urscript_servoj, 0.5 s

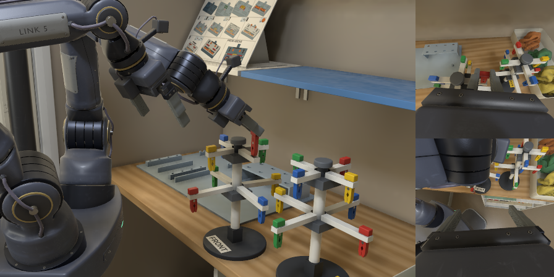R joints -26 -22 2 114 -5 66 -22, 308 -134 405, 38 41 -83, 73 -68 0, 110. L joints -83 43 -53 94 142 -51 -97, 504 17 340, 69 37 -62, 45 -89 -4, 23. Torso joints 583. Base. Camera 405 -973 597, -1 96 -28, 100 1 2
servoj([-0.4539, -0.3871, 0.0314, 1.9828, -0.0884, 1.1580, -0.3821]) # right
rq_move(0) # right
servoj([-1.4525, 0.7530, -0.9248, 1.6482, 2.4714, -0.8920, -1.6960]) # left
rq_move(202) # left
set_torso([0.583])
set_base([0.000, 0.000, 0.0000])

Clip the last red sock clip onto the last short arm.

servoj([-1.4462, 0.7678, -0.9197, 1.6713, 2.4627, -0.8642, -1.6674]) # left
rq_move(221) # left
set_base([0.000, 0.000, -0.0002])
